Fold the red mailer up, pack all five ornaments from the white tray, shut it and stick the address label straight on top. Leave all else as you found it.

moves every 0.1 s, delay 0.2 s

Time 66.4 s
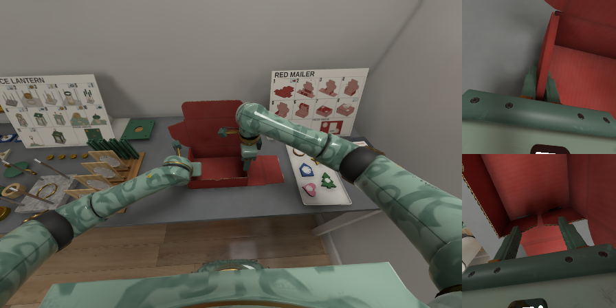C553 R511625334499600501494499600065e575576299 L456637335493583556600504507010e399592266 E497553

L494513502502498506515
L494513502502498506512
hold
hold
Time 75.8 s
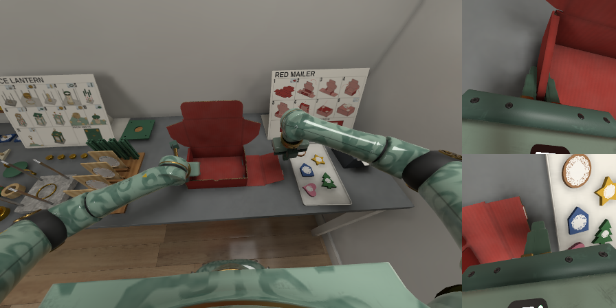C553 R553629340517597515598482505000e603568290 L456637335497583555600500506009e397590265 E497553

R500511499
R501522499
R501527499500501500500
R500525499500501501500
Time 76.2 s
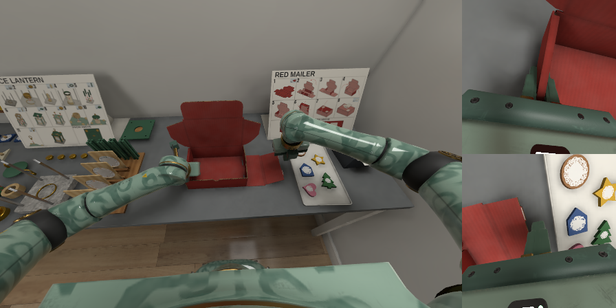C553 R554629340518597515598481505000e603569289 L456637335497583555600500506009e397590265 E497553

R495516499501500506500
R490505500502499511500
R489495499502499511500
R491490500502499509500
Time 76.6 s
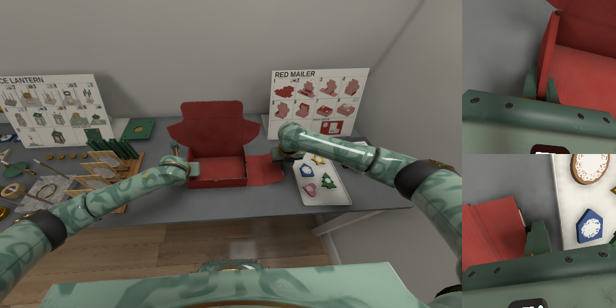C553 R553640339515598515599485504000e602574287 L456637335497583555600500506009e397590265 E497553

R490487499502499510500
R487485499502499511500
R484485499502498513500
R480487500503498514500
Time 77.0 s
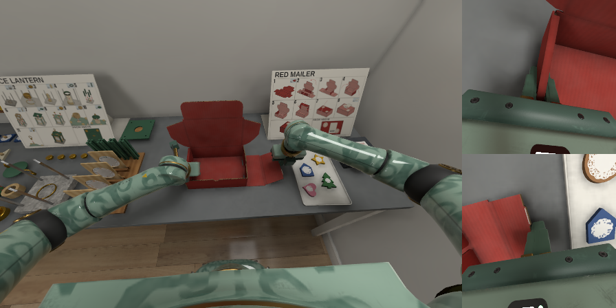C553 R549637339500598518600499505000e605573284 L456637335497583555600500505009e397590265 E497553

R475491500504499514500
R473494499505499512500
R476493499505499508500
R483490499505500503514
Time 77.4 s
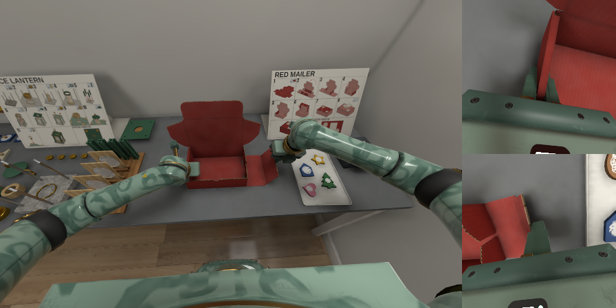C553 R541631339481596522598518507000e608573282 L456637335497583555600500505009e397590265 E497553

R486487499505501500508
R489487500505501498514
R490486500505501497500
R489486500506501497535
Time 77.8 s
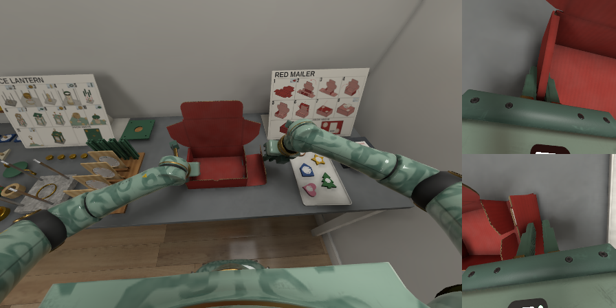C553 R534628338475593528597524509014e607575282 L456637335497583555600500505009e397590265 E497553

R484488500508501497500
R479491500510502498512
R475495500510502498500
R474499499509501499507
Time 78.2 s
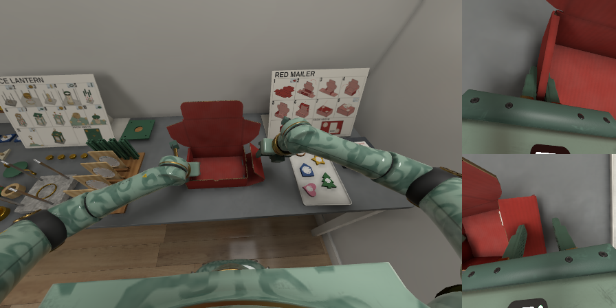C553 R529622338479590538598519509045e604575284 L456637335497583555600500506009e397590265 E497553

R474502499508501498500
R475505499507501497503
R476508499506501496500
R479510499505501496500
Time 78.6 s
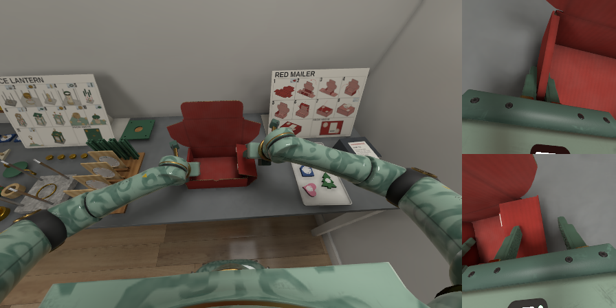C553 R518621338482584550598515509064e596580286 L456637335497583555600500505009e397590265 E497553

R487507499
R495504499
hold
R500501500
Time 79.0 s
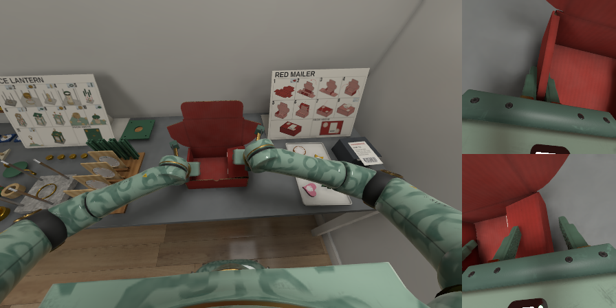C553 R510623338487581557599510509067e587585288 L456637335497583555600500505009e397590265 E497553

hold
R498502500500501498491
R494507499501502496500
R492512499502502495494
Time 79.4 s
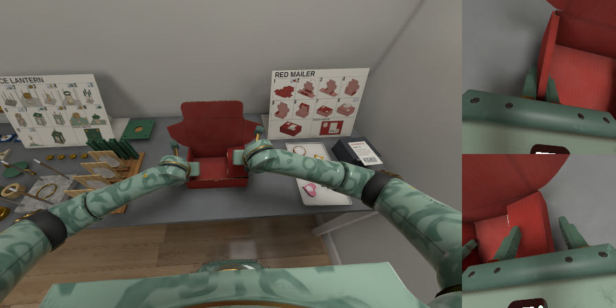C553 R510624337486581557599510509067e587585288 L456637335497583555600500505009e397590265 E497553

R495515499501501495500
R500516499500501496489
R503516500500501497500
R505516500500501498481
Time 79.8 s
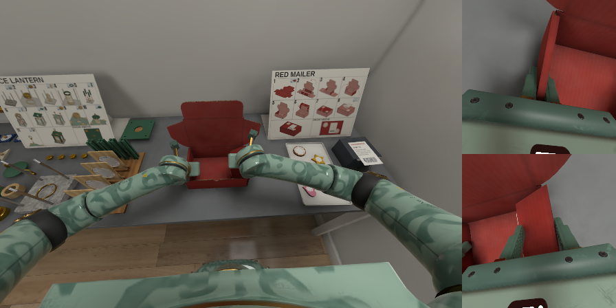C553 R507628337493581558600504506052e582588288 L456637335497583555600500506009e397590265 E497553

R509515500
R508516499499501497493
R510513500498502493496
R509510501498503492500
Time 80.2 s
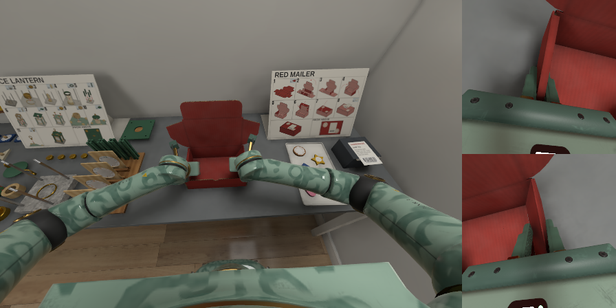C553 R509633337496580559600501505024e582589287 L456637335497584555600500506009e397590265 E497553

R507512501499502494500
R505513501
hold
hold
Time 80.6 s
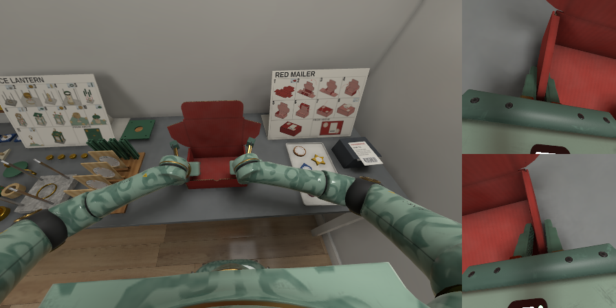C553 R512637337504581558600493503021e580590286 L456637335497583555600500506009e397590265 E497553

R503508502501500500497
R503508502502500500509
R503507503502500500490
R503507503502499500515
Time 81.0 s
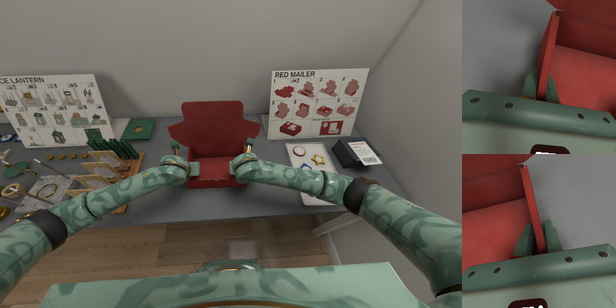C553 R512638337505583556600492503020e579591286 L456637335497583555600500506009e397590266 E497553

R502507502503499500504
R502507502503500499500
R502506502
hold
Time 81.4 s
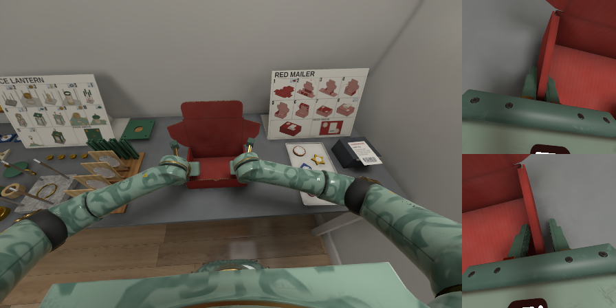C553 R512638337504583555600493503034e580590286 L456637335497583555600500506009e397590266 E497553

hold
R501510502
R501513502502500500480
R502513502
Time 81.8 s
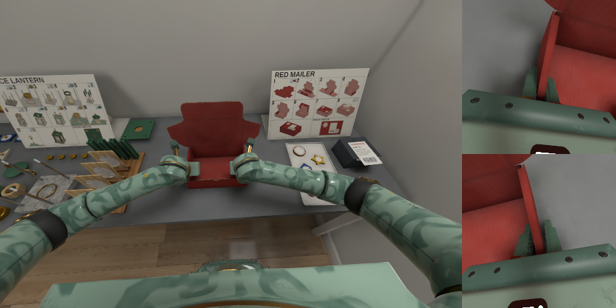C553 R512638337505583556600493503020e579590286 L456637335497583555600500506009e397590266 E497553

hold
hold
R503513502503502496500
hold
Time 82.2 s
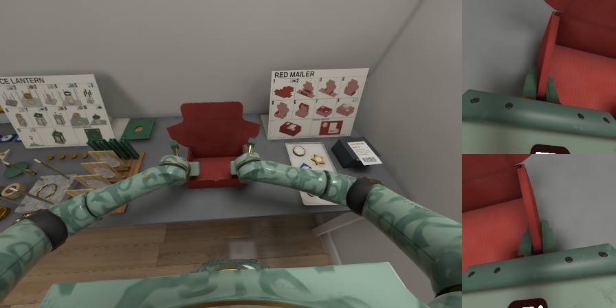C553 R512638337501583555600496505011e581590286 L456637335497583555600500506009e397590266 E497553

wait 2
R503513503503503495515
R503513503503503495512
R503513503
R502513503
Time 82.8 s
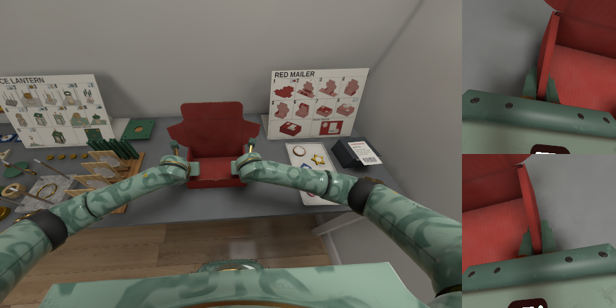C553 R512638337500583555600497505010e581590286 L456637335497583555600500506009e397590266 E497553

hold
hold
R501513503504502498478
hold
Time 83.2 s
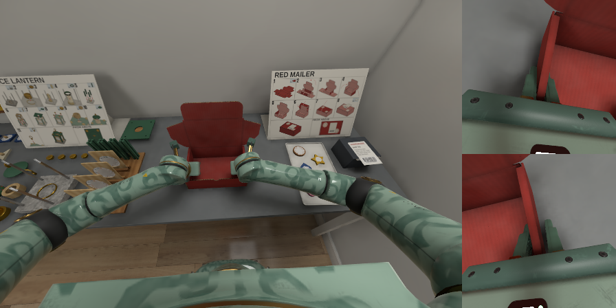C553 R512639337503584555600494505022e580590287 L456637335497583555600500506009e397590266 E497553

hold
hold
hold
hold
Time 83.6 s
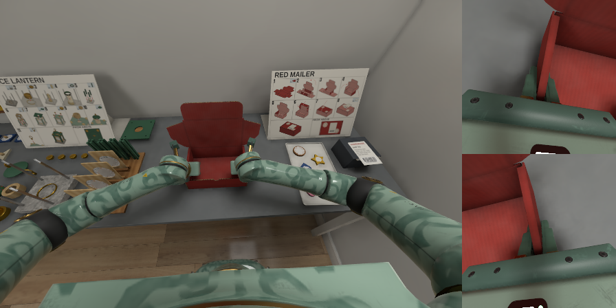C553 R512639337501584554600496505011e581590286 L456637335497583555600500506009e397590266 E497553

hold
hold
R503513503505503495515
R503513503505503495512
hold
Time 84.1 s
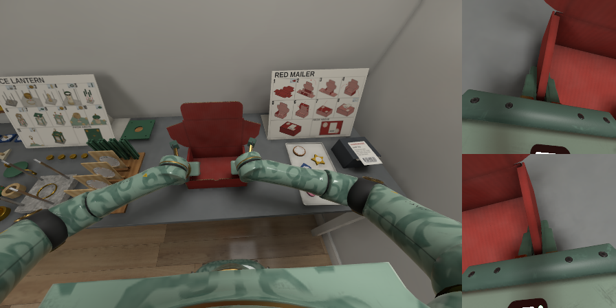C553 R512639337500584554600497505010e581590286 L456637335497583555600500506009e397590266 E497553

hold
hold
hold
R501513503504502499478
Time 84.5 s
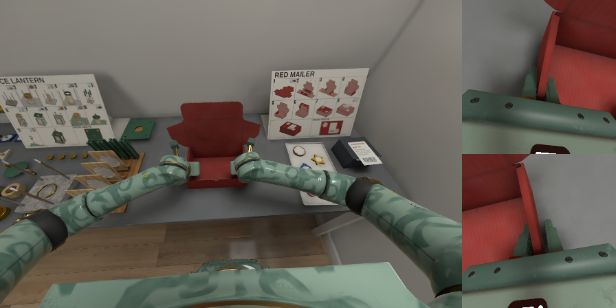C553 R512639337503584555600494505022e580590286 L456637335497583555600500506009e397590266 E497553

hold
hold
hold
hold
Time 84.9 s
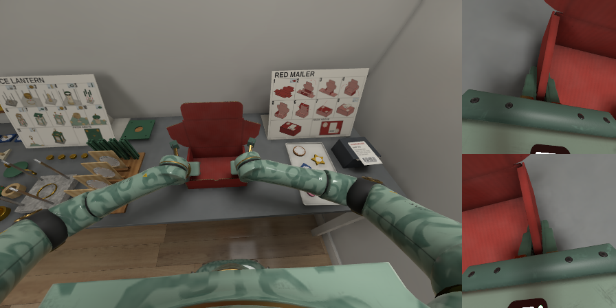C553 R512639337501584554600496505011e581590286 L456637335497583555600500506009e397590266 E497553

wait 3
R503514503505503495514
R503514503505503495512
hold
hold
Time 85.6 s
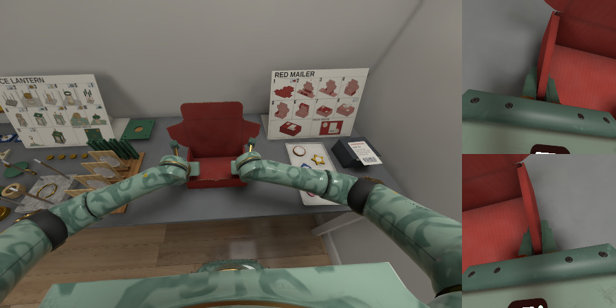C553 R512639337500584554600497505012e581590286 L456637335497583555600500506009e397590266 E497553

hold
R501514503504502498500
hold
hold
